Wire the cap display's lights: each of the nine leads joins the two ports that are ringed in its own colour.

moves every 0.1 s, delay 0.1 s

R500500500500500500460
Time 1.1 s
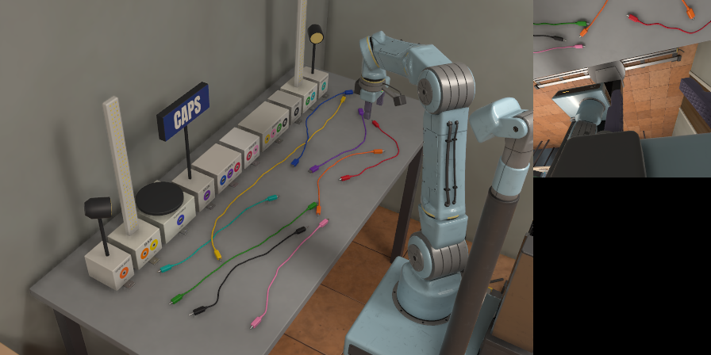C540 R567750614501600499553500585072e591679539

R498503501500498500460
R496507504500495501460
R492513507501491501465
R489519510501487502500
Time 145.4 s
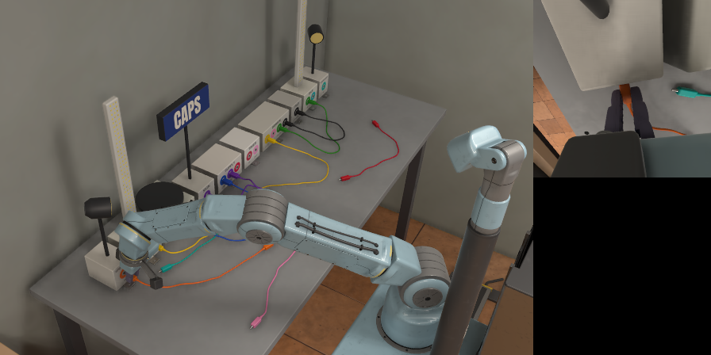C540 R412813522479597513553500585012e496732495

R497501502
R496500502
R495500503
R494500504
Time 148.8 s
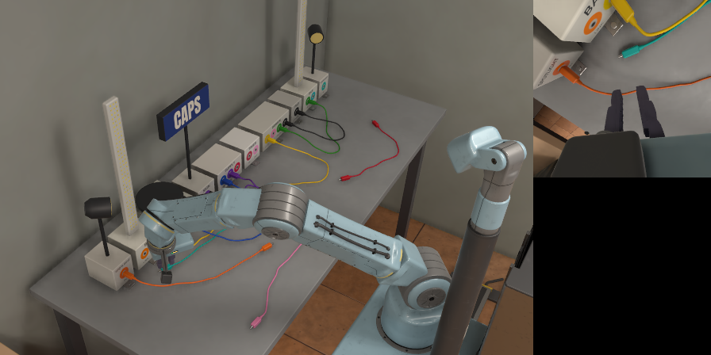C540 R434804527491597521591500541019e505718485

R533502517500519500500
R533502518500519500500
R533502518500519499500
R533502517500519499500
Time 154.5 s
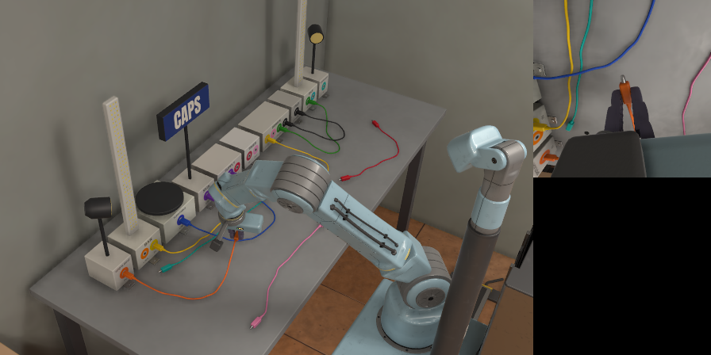C540 R477806554504597524599500484011e514706491

R477499493500481500500
R477499493500481500500
R477499492500480500500
R477499492500481501500
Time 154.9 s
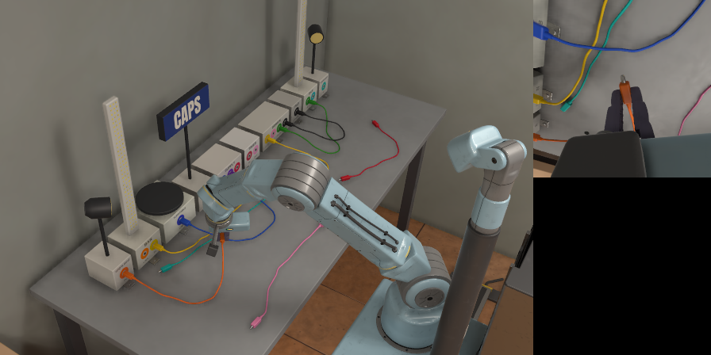C540 R467805551497597524599499513011e514706493

R477499493500481501500
R477499493500481500500
R477499493500481500500
R477499492500481500500
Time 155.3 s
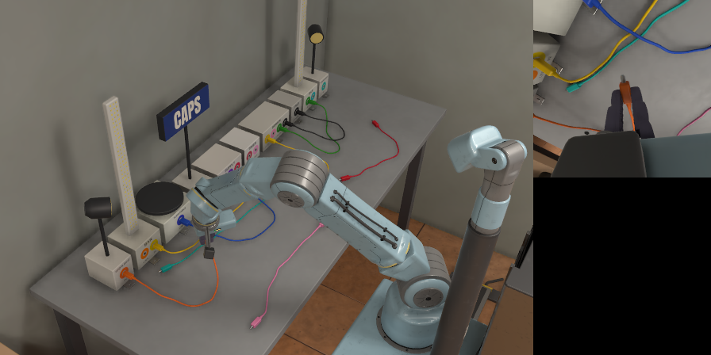C540 R456805548490597522591500541011e514707496

R477499492500481500500
R477500492500481500500
R477500492500481501500
R476500492500481501500
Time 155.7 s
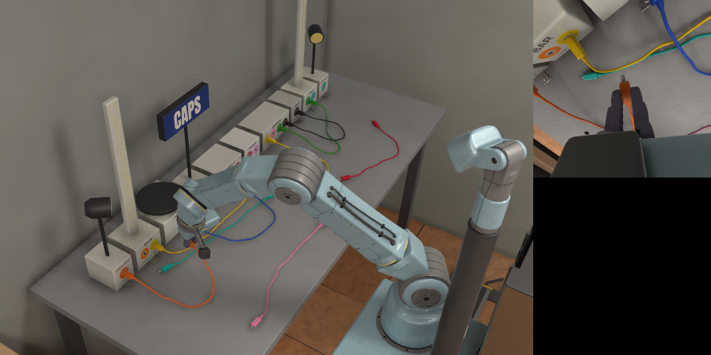C540 R446805544485597518575500566011e512709500

R472502491500482500500
R468506490500485500500
R468512489500491500500
R472515491
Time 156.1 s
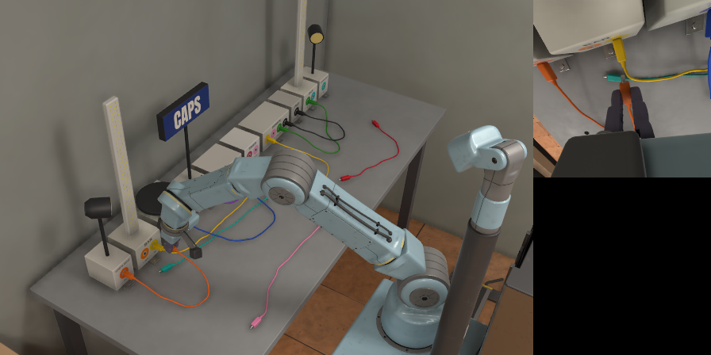C540 R432807540480597513554500584011e506717505

R481515493500499501500
R491513497
R497508500
hold
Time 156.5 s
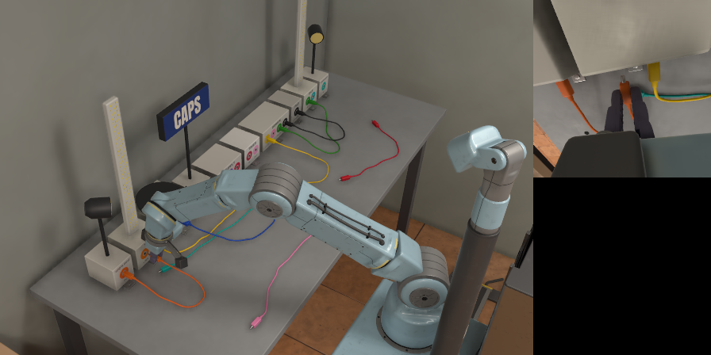C540 R425812537479597513552500585011e502722504

hold
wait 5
R499500501
R498499501
R497500502
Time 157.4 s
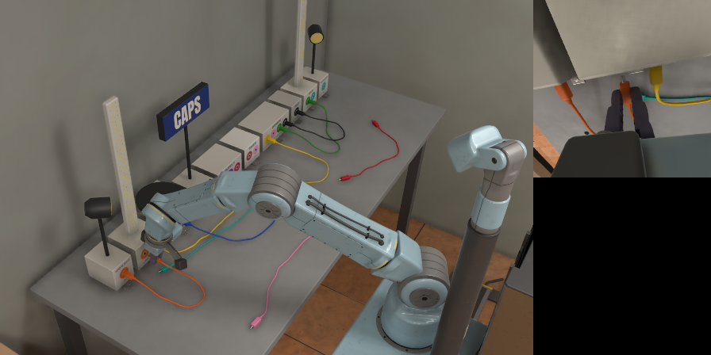C540 R425813538479597513553500585011e502723505

R497500502
R497500502
R497500501
R497500502
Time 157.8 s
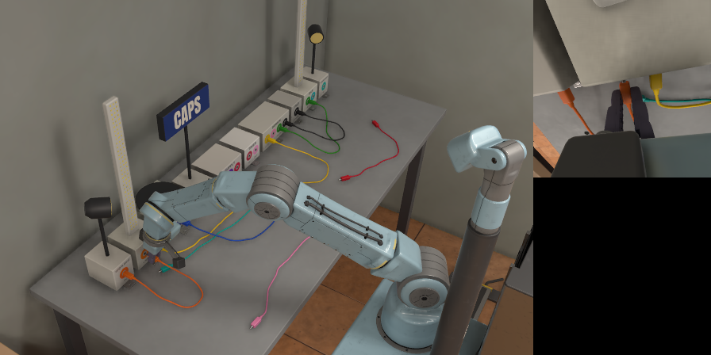C540 R424813538479597513553500585011e501724505

R496500502
R496500502
R496500502
R496500503
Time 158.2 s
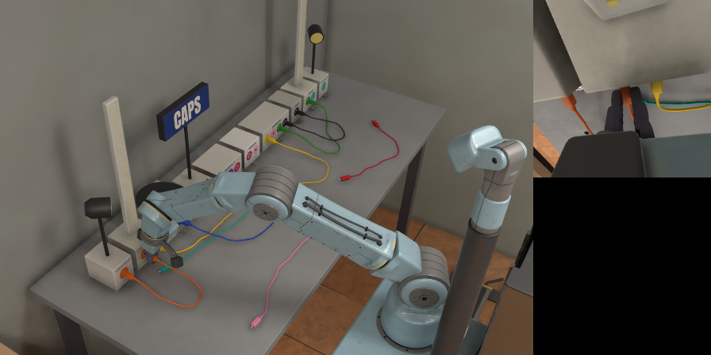C540 R423813539479597513553500585011e500725506

R495500503
R494500504
R493500505
R492500505
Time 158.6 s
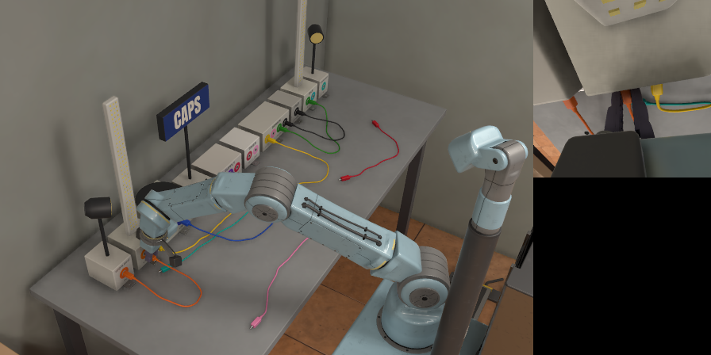C540 R422813539480597512553500585011e500727506

R491500506
R490500506
R490500507
hold
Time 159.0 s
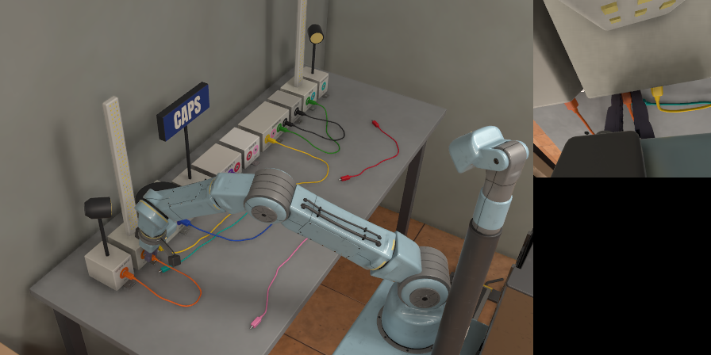C540 R422813539481598512554500584011e499727507

hold
hold
R497500502501499501500
R500500500500500500500
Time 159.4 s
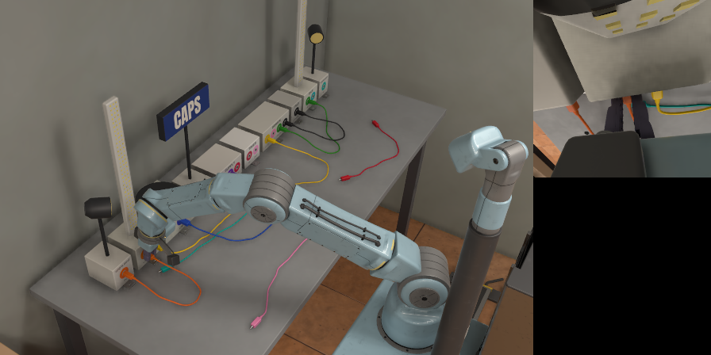C540 R421813540481597512553500585011e499728507

R501500499
hold
hold
R500500500
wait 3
R500500500500500500510
R500500500500500500507
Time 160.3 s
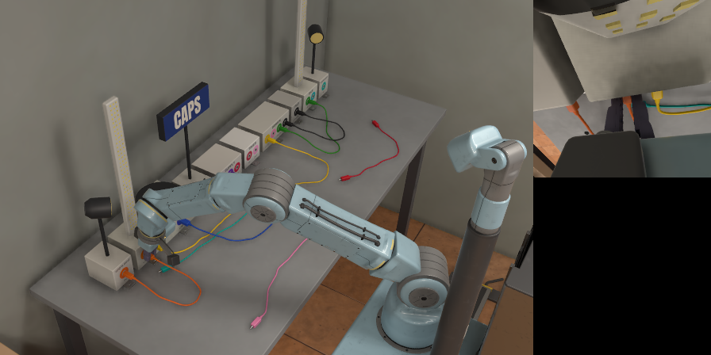C540 R421813540481597512553500585011e499727507

hold
hold
hold
hold
R504493497500502500500
